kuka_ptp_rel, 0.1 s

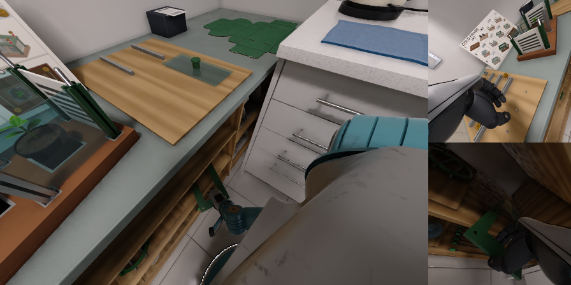R joints 0 17 -35 102 135 56 -99, 385 -180 337, 7 -1 -100, 93 -37 7, 31, tips 14 24 124, 23 70 125, 6 71 126. L joints 106 116 -35 115 121 -90 -5, 380 458 942, 0 1 -100, -96 29 0, 20, tips 15 -30 124, 24 -65 125, 7 -65 125. Torso joints 21. Base. Head -47 54. Camera 269 -53 1053, 40 -43 -81, -73 -68 0

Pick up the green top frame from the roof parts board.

R: PTP_REL {A1 -0.11, A2 0.03, A3 -0.01, A4 0.13, A5 -0.12, A6 0.01, A7 0.07}
R: GRIP(16.2)
L: PTP_REL {A1 0.16, A2 0.18, A3 0.00, A4 0.04, A5 0.15, A6 -0.06, A7 -0.07}
L: GRIP(20.4)
SET_base({forward -3.7, left 0.0, turn_left 0.00})
